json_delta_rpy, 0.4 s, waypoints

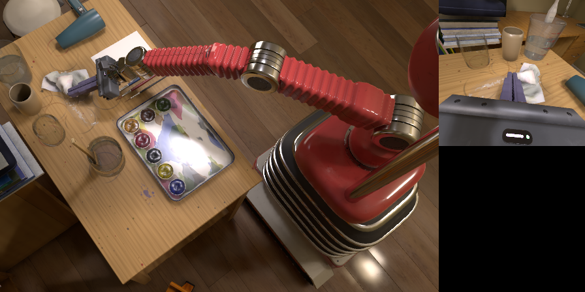R 744 640 761, 40 76 -51, 88 -47 0, 2. Camera 2 733 2126, 22 -25 -94, -61 -79 7

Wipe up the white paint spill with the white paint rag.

{"arm": {"position": {"x": -30.3, "y": 1.5, "z": -17.8}, "rotation": {"roll": -2.4, "pitch": 1.9, "yaw": 5.0}, "grip": 0.00}}
